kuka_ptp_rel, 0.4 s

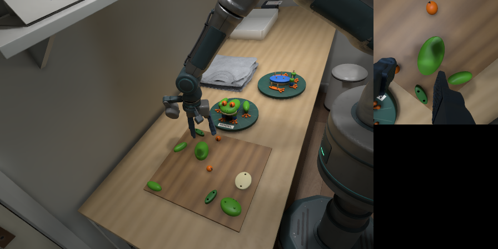R joints -7 47 97 2 32 74, 624 77 97, 7 3 -100, 93 36 8, 62. Torso joints 268. Base. Camera 302 673 748, 38 -65 -66, -92 -35 -18

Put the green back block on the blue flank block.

PTP_REL {A1 -1.95, A2 3.42, A3 -3.03, A4 -1.41, A5 -0.53, A6 6.57}
